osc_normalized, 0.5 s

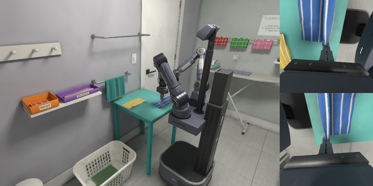R 338 -188 110, -1 0 -100, 100 -2 -1, 2. L 343 37 110, 0 0 -100, -100 2 0, 2. Base. Camera -467 1231 796, 62 -67 -40, -73 -68 1

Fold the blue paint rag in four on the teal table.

[0.230, 0.000, -0.108, -0.004, -0.010, -0.014, 0.95, 0.249, 0.001, -0.108, 0.001, 0.006, -0.015, 0.96, 0.000, 0.000, 0.000]
